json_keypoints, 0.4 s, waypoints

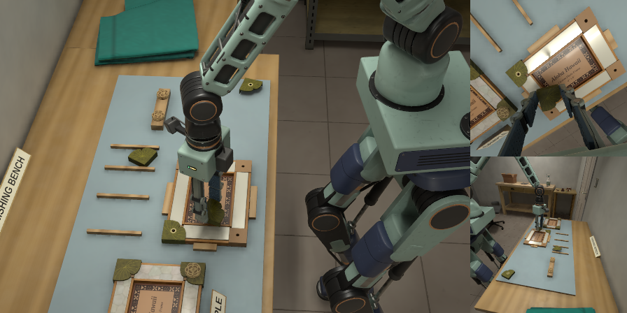R 448 144 82, 0 1 -100, -52 -85 0, 47. Base. Camera 457 893 1037, -6 -67 -74, -100 10 -1
{"arm": {"points": [447.6, 143.3, 202.3, 465.2, 172.5, 82.4, 430.2, 115.4, 82.1]}, "base": [0.0, 0.0, 0.000]}

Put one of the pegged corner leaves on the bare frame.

{"arm": {"points": [462.6, 81.4, 202.4, 487.3, 97.6, 82.5, 438.6, 65.5, 82.3]}, "base": [-0.1, -0.1, 0.000]}
